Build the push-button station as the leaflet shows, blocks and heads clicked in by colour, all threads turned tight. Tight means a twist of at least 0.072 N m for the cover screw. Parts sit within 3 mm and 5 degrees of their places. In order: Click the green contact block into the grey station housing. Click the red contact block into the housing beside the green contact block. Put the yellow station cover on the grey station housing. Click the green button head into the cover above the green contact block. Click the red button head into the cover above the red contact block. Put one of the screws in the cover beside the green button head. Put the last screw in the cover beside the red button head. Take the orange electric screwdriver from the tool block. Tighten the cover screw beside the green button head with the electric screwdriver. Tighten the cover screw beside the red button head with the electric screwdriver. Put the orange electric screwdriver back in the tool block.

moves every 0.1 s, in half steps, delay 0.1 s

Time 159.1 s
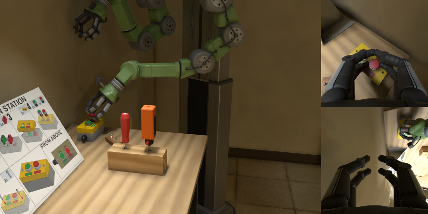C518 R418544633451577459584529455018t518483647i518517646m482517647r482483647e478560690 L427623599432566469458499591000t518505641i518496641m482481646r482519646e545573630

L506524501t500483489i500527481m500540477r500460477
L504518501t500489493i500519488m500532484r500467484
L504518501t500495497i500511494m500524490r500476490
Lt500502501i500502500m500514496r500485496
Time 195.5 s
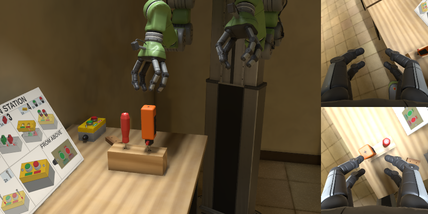C518 R490576532488595472429512570048t518468646i518532647m482532646r482468646e514546619 L553548497477577440422522558048t519532647i518468647m482468646r482532647e594551586

R498520459528526485500
R500524471520520490500
R501520484512514492500
R500512492507508495500
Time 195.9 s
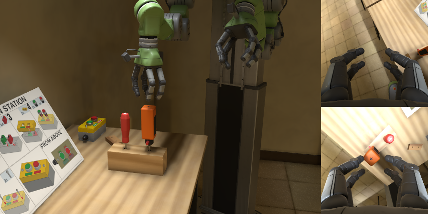C518 R490580523498600496446502584048t518468646i518532647m482532646r482468646e509532599 L553548497477577440422522558048t519532647i518468647m482468646r482532647e594551586

R498506498502504498500
R500502500500502500500
hold
hold
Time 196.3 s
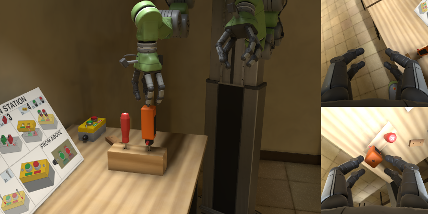C518 R490582521500600500450500586048t518468646i518532647m482532646r482468646e508529596 L553548497477577440422522558048t519532647i518468647m482468646r482532647e594551586

R500504500498492500500
R502510500498488500500
R502526502500492500500
R502540502
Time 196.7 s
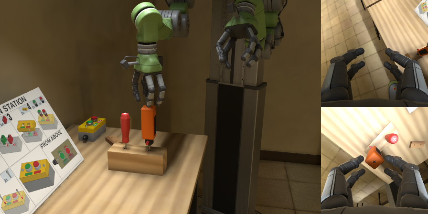C518 R490583520500600500446500584048t518468646i518532647m482532646r482468646e508530596 L553548497477577440422522558048t519532647i518468647m482468646r482532647e594551586

R500546502
R499546504
R501548506
R499548504498500500500
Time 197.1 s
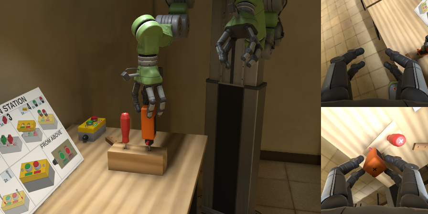C518 R491593520500600500445500583048t518468646i518532647m482532646r482468646e508535595 L553548497477577440422522558048t519532647i518468647m482468646r482532647e594551586

R500544502
R499540504
R501528504
R501516504
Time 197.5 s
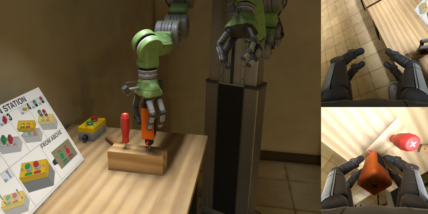C518 R490604520500600500445500583048t518468646i518532647m482532646r482468646e508540596 L553548497477577440422522558048t519532647i518468647m482468646r482532647e594551586

hold
hold
Rt500503500i500497500m500498500r500502500
R499498504t500505500i500495500m500495500r500505500
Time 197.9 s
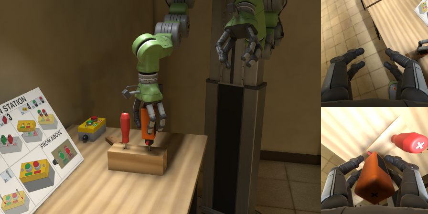C518 R491606520500600500445500583048t518468646i518532647m482532646r482468646e509541596 L553548497477577440422522558048t519532647i518468647m482468646r482532647e594551586

hold
Rt500505500i500495500m500495500r500504500
Rt500505500i500495500m500495500r500504500
Rt500505500i500495500m500495500r500504500
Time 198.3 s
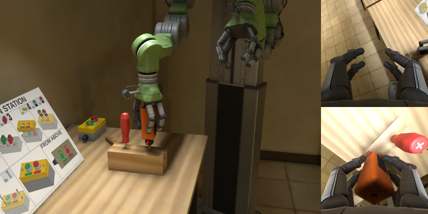C518 R491606520500600500445500583036t518474646i518526647m482527646r482472646e508541596 L553548497477577440422522558048t519532647i518468647m482468646r482532647e594551586

Rt500505500i500495500m500495500r500504500
Rt500505500i500495500m500495500r500504500
Rt500505500i500495500m500495500r500504500
Rt500499500i500495500m500499500r500504500
Rt500499500i500500499m500501500r500504500
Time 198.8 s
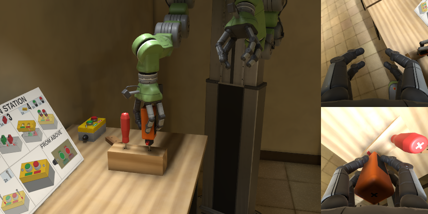C518 R491606520500600500445500583025t518480647i518521647m482522647r482478646e509541596 L553548497477577440422522558048t519532647i518468647m482468646r482532647e594551586

Rt500502499i500498499m500498499r500501500
Rt500521492i500473488m500473488r500525489
Rt500535481i500454471m500453471r500545472
Ri500455471r500544472
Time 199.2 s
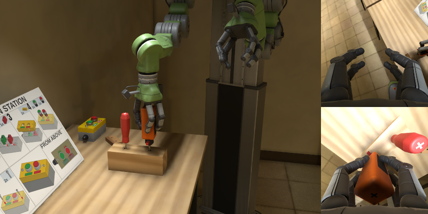C518 R491606520500600500445500583020t519482646i518518646m482519646r482481646e508541596 L553548497477577440422522558048t519532647i518468647m482468646r482532647e594551586

Rm500457473
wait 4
R502494502
hold
hold
hold
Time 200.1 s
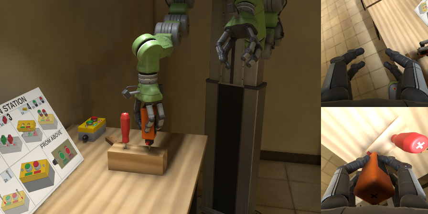C518 R491606520500600500445500583018t519484645i518517646m482518645r482482645e509541596 L553548497477577440422522558048t519532647i518468647m482468646r482532647e594551586

R499474504
R499452504 L496498507t500497500i500503500m500502500r500497500
R502436502t499534479i500452465m500453467r500546467 L481492525502506500500t500495500i500505500m500505500r500495500e493504496
R501424504t498537475i500449459m500449461r500550461 L460484547504514503500i500505500r500495500e487510495
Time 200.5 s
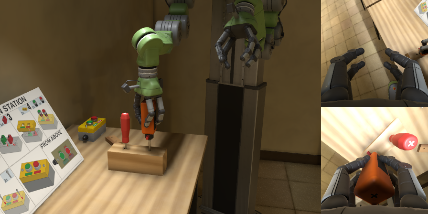C518 R491600520500600500445500583018t520484645i518517646m482518645r482482645e509539596 L552548498476577441422522559046t519531647i518469647m482469646r482531647e594551586

R499410504t498540471i500446452m500446455r500553455 L439478567504520503500t500495500i500505500m500505500r500495500e478510496
R499402504 L426476581505524503500t500495500i500505500m500505500r500495500e473508494
R499390504t499540472 L419478587505526503500t500495500i500505500m500504500r500495500e470506496
R497380505m500446454 L416484589505526503500t500495500i500505500m500505500r500495500e471504504
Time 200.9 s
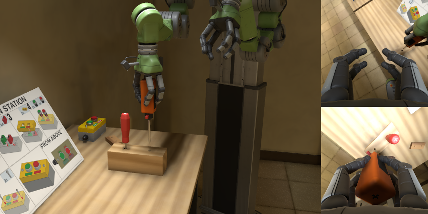C518 R491581520500600499445501583017t519485645i518517645m482518645r482482645e509531596 L539543512466578447432518571033t519524647i518475647m482475646r482525647e590553586

R486378518493504503500e494444507 L416496589507528506500t500495500i500505500m500504500r500495500e477504512
R472384535487510505500 L418504589507528507500t500495500i500505500m500504500r500495500e484506517
R451404557478516508500 L420512590507528507500t500495500i500505500m500504500r500495500e488508518
R434418574469522510500 L418518589505528507500t500495500i500505500m500504500r500495500
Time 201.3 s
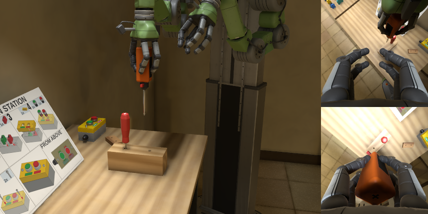C518 R486556524497600492449506586017t520485645i518517645m482518645r482482645e508520599 L520543531453578458447513584021t519518647i518481647m482479646r482519647e585554589

R423438584467524510500 L419528587504528509500t500495500i500505500m500504500r500495500
R419448587470526508500 L419534585504528511500t500495500i500505500m500504500r500495500
R415472587478528508500 L424542580504526511500t500495500i500505500m500504500r500495500
R415494587487530505500 L427546577504526511500t500495500i500505500m500504500r500495500
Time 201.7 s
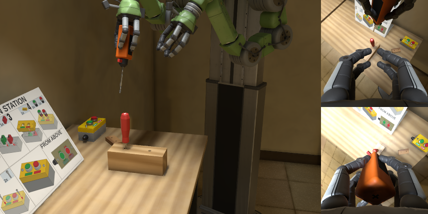C518 R469543542486594469464524590017t520485645i518517645m482518645r482482645e504527617 L502550551441576471464508593010t519512647i518486647m482484646r482514647e584559594

R415518585496530501500 L427552575504524511500t500495500i500505500m500504500r500495500
R417536583502530498500t498539473i501446452m501446454r501553456 L430558573504524511500t500495500i500505500m500504500r500495500
R421552578507528493500 L432562572504522511500t500496500i500505500m500505500r500495500
R426564572513524488500 L434566570502520511500i500505500m500505500r500495500
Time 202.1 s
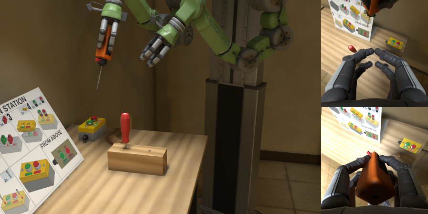C518 R450549560480593470485527595017t520485645i518517645m482518645r482482645e500535628 L486562567432572485481503598000t519506647i518492647m482488646r482508647e583566598

R433578566517522485500 L437570569501520513500m500505500
R441588559520522484500 L437572567501520513500m500505500
R444590554522520482500 L440578565502518511500t500497499i500505498m500503499r500496499
R446586552520518482500 L442580564502518511500t500494498i500508497m500505498r500493497
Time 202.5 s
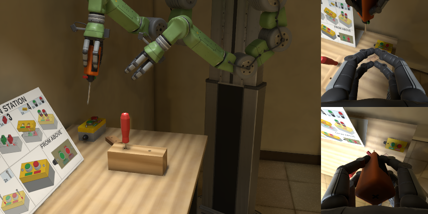C518 R436567574488598486504515599017t520485645i518517645m482518645r482482645e494539632 L471577583426567496495501600000t519506647i518493648m482492647r482506647e583572601

R457570542515516485500 L445584560502516511500t500495498
R469550530512512490500i501446452m501446454r501553456 L445586558502514511500i500507497m500504498r500494497
R483530521509508494500i501446452m501446454r501553456 L445586558500514512500r500495498
R491516514505504497500i501446452m501446454r501553456 L448582555500514512500
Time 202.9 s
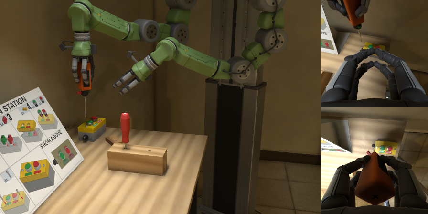C518 R426582582498600498515502599017t520485645i518517645m482518645r482482645e486541632 L457596597421562506507500600000t519506647i518493648m482492647r482505647e582577603

R498506508502502498500i501446452m501446454r501553456 L450570543500510508500r500495498
R501500504i501446452m501446454r501553456 L451556529501506504500
Ri501446451m501446454r501553456 L450546516i500506497
R502496500i501446451m501446454r501553456 L454538507t500496498
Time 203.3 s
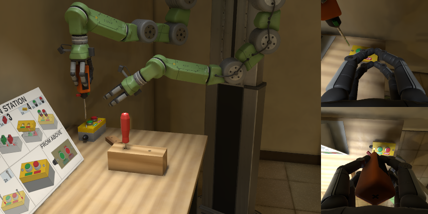C518 R425584584500600500517500599017t520485645i518517645m482518645r482482645e484541631 L446610606419558511514500599000t519506647i518494648m482492647r482505647e575578605

Ri501446451m501446454r501553456 L462528504500500502500
Rt498539474i501446451m501446454r501553456 L473520503
Ri501446451m501446454r501553456 L484512501m500505498
Ri501446451m501446454r501553456 L492506500r500495497
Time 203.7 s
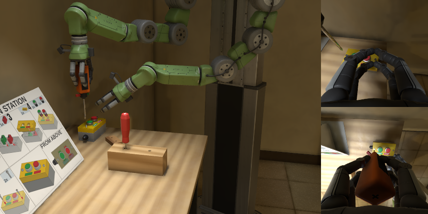C518 R425585584500600500517500599017t519485645i518517645m482518645r482482645e484541632 L437616607419557511514500599000t519506647i518493647m482492647r482505647e566576605

Ri501446451m501446454r501553456 L498504500t500497498
Ri501446451m501446454r502553456
Ri501446451m501446454r502553456
Ri501446451m502446454r502553456 L502498500m500504498r500495498
R504496501i501446451m502446454r502553456 L502498500i500505497
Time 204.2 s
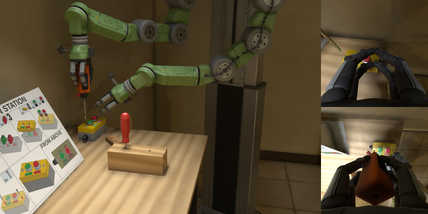C518 R425585584500600500517500599017t519485645i518517645m482518645r482482645e484541631 L436617607419557511514500599000t519506647i518494647m482492647r482505646e564575605

Ri501446451m502446454r502553456
Ri501446451m502446454r502553456 Lt500497498
Ri502446451m502446454r502553456 Li500505498
R506496501i502446451m502446454r502553456 L504498499
R506496499i502446451m502446454r502553456 L507498497
R506496499i502446451m502446454r502553456 L507496497
Ri502446451m502446454r502553456
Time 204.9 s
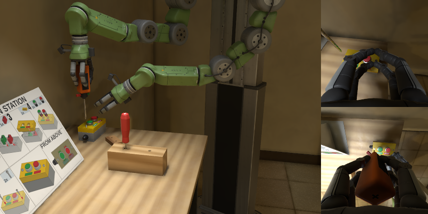C518 R425585584500600500517500599017t519485645i518517645m482518645r482482645e484541631 L436618607419557511514500599000t519506646i518494647m482492646r482505646e564575604

Ri502446451m502446454r502553456 L504498501r500496498
Ri502446451m502446454r502553456 Lt500498499i500504498
R504498501i502446451m502446454r502553456 L504500501
R504500501i502446451m502446454r502553456 L504510501m500503498
R504502501i502446450m502446453r502553455 L504520503
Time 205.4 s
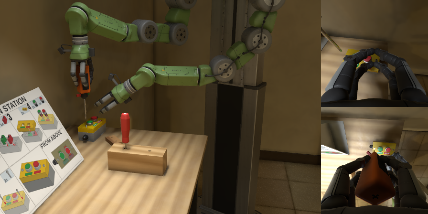C518 R426585584500600500517500599017t519485645i518517645m482518645r482482645e484541631 L436617606419557511514500599000t519507646i518494646m482492646r482505646e565576604

R504506501i502446450m502446453r502553455 L504526503
R504510501i502446450m502446453r502553455 L504530503500498500500
R506510501i502446450m502446453r502553455 L504528501
R506508501502500500500i502446450m502446453r502553455 L508524502500500498500
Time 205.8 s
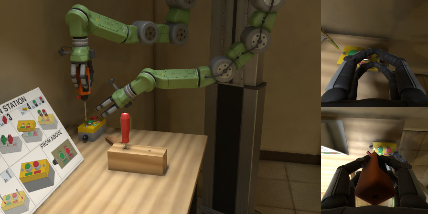C518 R426587584500600500517500599017t519485645i518517645m482518645r482482645e484543632 L436623607419557511513500599000t519507646i518494646m482492646r482505646e564576605

R504506501i502446450m502446453r502553455 L512528500501500496500
R502504500i502446450m502446453r502553455 L514538501499500494500
Rt497538474i502446450m502446453r502553455 L516546501
Ri502446450m502446453r502553456 L518550500500502492500r500497499
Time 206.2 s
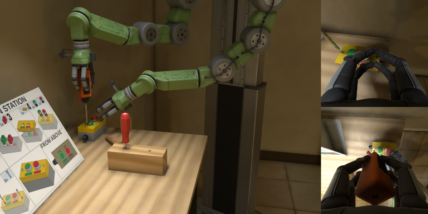C518 R426589584500600501517499599017t519485645i518517645m482518645r482482645e484544631 L436624607418557511513500599000t519507646i518494646m482491645r482504645e563576605

Ri502446450m502446453r502553456 L518550500
Ri502446450m502446453r502553456
Ri502446450m502446453r502553456
Ri502446450m502446453r502553456
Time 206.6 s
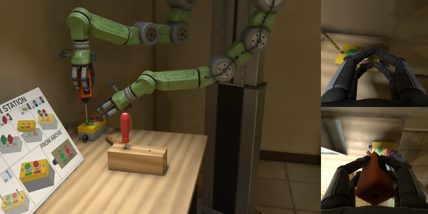C518 R426589584500600501517499599017t519484645i518517645m482518645r482482645e484544631 L436625607418557511513500599000t519507646i518494646m482492645r482504645e563576604

Ri502446450m502446453r502553456
Ri502446450m502446453r502553456
R498500500i502446450m502446453r502553456
R494500499i502446450m502446453r502553456
Ri502446450m502446453r502553456
R498498500i502446450m502446453r502553456
Rt498538475i502446450m502446453r502553457
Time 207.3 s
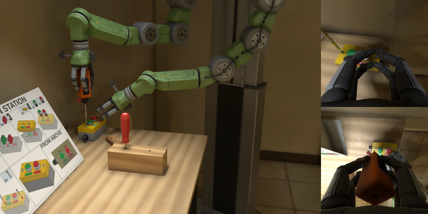C518 R426589584500600501517499599017t519484645i518517645m482518645r482482645e484544631 L436625607418557511513500599000t519507646i518494646m482492645r482505645e563576604

Ri502446450m502446453r502553457
Ri502446450m502446453r502553457
R498504500i502446450m502446453r502553456
R498508500i502446450m502446453r502553456
R498508500i502446450m502446453r502553456
R500508500i502446450m502446453r502553457 Li500503498
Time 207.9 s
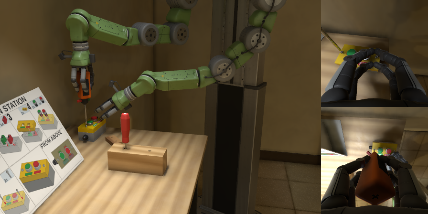C518 R426591584500600501517500599017t519484645i518517645m482518645r482482645e484544631 L436625607418557511513500599000t519507646i518494646m482492645r482505645e563576604

R500508500i502446450m502446453r502553457
R502510500i502446450m502446453r502553457
R502514500i502446450m502446453r502553457
R502518500502500498500i502446450m502446453r502553457
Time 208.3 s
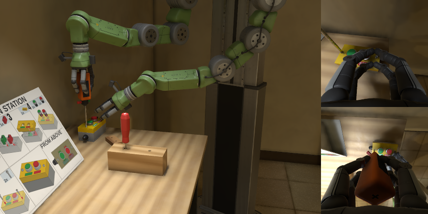C518 R426592584500600500517500599017t519484645i518517645m482518645r482482645e484545631 L436625607418557511513500599000t519506646i518493646m482491645r482504645e563576604

R502522502i502446451m502446454r502553457
Ri502446450m502446453r502553457
R500524502t499540472i500446454m500446455r500553456 Li500504499
hold
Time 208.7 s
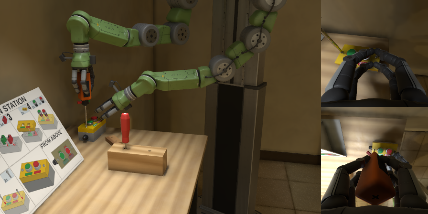C518 R426592584499600501517500599017t519484645i518517645m482518645r482482645e484545631 L436625607418556511513500599000t519506646i518493646m482491645r482504645e563576604

hold
L518550500500500490500
hold
R500524500
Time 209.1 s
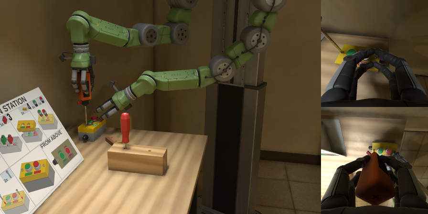C518 R426592584499600501517499599017t520485644i518517645m482518645r482482645e484546631 L436625607418556511513500599000t519506646i518493646m482491645r482504645e563576604

hold
R502524502
hold
hold
